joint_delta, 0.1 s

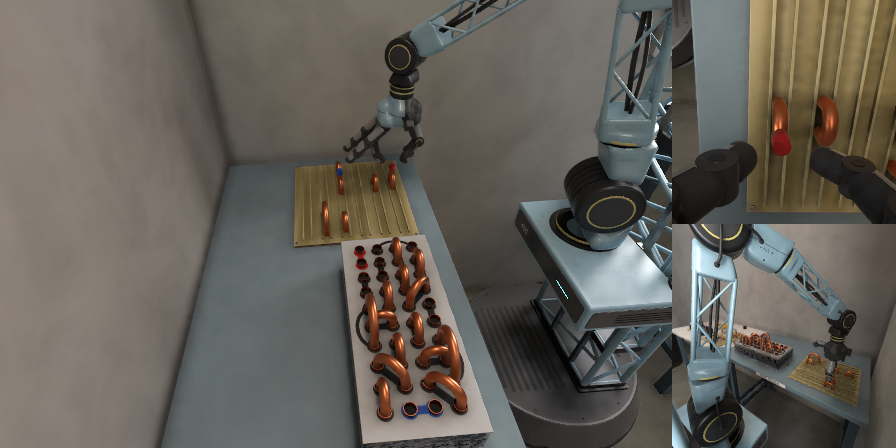R joints 15 6 -17 120 5 51 -37, 497 -255 100, 7 1 -100, 100 3 7, 39, tips 0 -32 176, 30 124 157, 0 30 178, -30 125 157. Torso joints 288. Base. Camera 684 685 694, -1 -75 -66, -100 6 -5

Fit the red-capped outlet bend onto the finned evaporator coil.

R500503500504501492499501t500501500i500500500m500500500r500499500 B500500500
